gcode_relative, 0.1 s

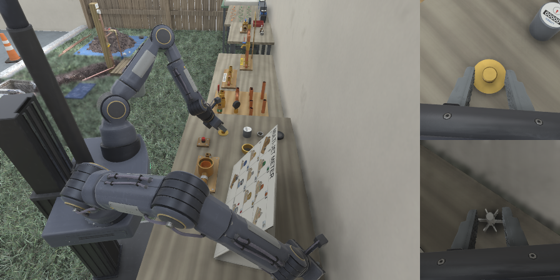R 682 -379 900, 60 29 -75, 44 -90 0, 31. L 523 316 893, 56 27 -79, 44 -90 0, 39. Base. Camera 345 -667 1673, 9 75 -66, 99 -13 -1

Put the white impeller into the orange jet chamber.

T1 G91 G1 X1.1 Y0.3 Z-3.2
